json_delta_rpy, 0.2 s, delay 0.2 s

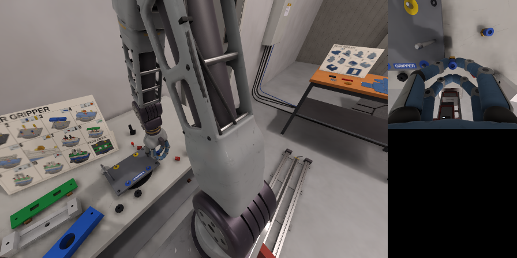R 634 -42 68, 1 0 -100, 1 -100 0, 7, tips 18 -11 145, 18 12 146, -18 5 145, -18 -4 145. Base. Camera 258 129 564, 51 -54 -66, -73 -69 0

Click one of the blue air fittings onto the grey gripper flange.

{"arm": {"position": {"x": -3.5, "y": 18.1, "z": -7.1}, "rotation": {"roll": 0.4, "pitch": -0.2, "yaw": -0.5}, "grip": 0.00, "thumb": {"thumb_x": 0.0, "thumb_y": -0.2, "thumb_z": 0.9}}}
